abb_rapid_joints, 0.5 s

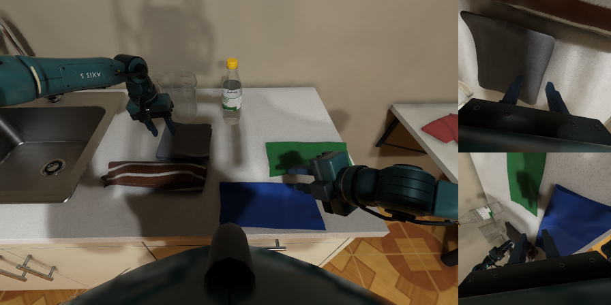R joints 46 70 -72 139 -147 47 139, 396 -156 1000, 58 44 -68, -60 -33 -73, 30. L joints 93 27 -116 60 -69 63 -153, 604 202 955, 6 -14 -99, 2 99 -14, 47. Torso joints 481. Base. Head 0 48. Camera 108 0 1407, 67 0 -74, 0 -100 0
T_ROB_R: MoveAbsJ [46.0,70.4,-71.6,138.7,-147.2,46.6,138.9], vmax, fine, tool0;
T_ROB_R: g_MoveTo 29.9;
T_ROB_L: MoveAbsJ [92.5,27.1,-116.1,60.0,-69.2,62.7,-153.3], vmax, fine, tool0;
T_ROB_L: g_MoveTo 46.7;
Set_torso [481.0];
Set_base [0.0,0.0,0.0];
Set_head [0.1,48.0];

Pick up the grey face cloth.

T_ROB_L: MoveAbsJ [89.7,26.1,-116.1,58.2,-69.9,60.7,-153.9], vmax, fine, tool0;
Set_head [0.1,47.9];
